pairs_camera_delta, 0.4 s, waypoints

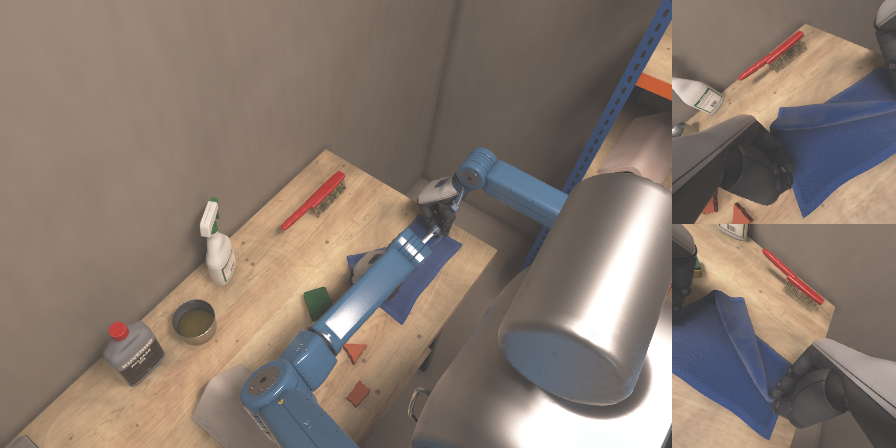R 303 14 1632, 24 72 66, -75 -29 59, 0, tips 22 54 178, 32 73 179, 5 70 178, -18 70 173, -39 73 155. L 138 185 1510, 24 71 66, 76 29 -58, 0, tips 20 -61 175, 31 -75 178, 6 -72 178, -18 -74 173, -39 -76 155. Camera 1401, 1 -58 -82

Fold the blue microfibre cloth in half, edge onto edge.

R: position x=+6 y=+16 z=+14 rotation rx=-0.8 ry=+1.2 rz=-0.9 thumb thumb_x=+2 thumb_y=+33 thumb_z=-13 index index_x=-4 index_y=-18 index_z=-8 middle middle_x=+1 middle_y=-9 middle_z=-5 ring ring_x=+0 ring_y=+1 ring_z=+0 little little_x=+0 little_y=+0 little_z=+0 | L: position x=+6 y=+14 z=+13 rotation rx=-1.1 ry=+0.8 rz=-0.6 thumb thumb_x=+1 thumb_y=+0 thumb_z=+0 index index_x=+0 index_y=+1 index_z=+0 middle middle_x=+0 middle_y=+1 middle_z=+0
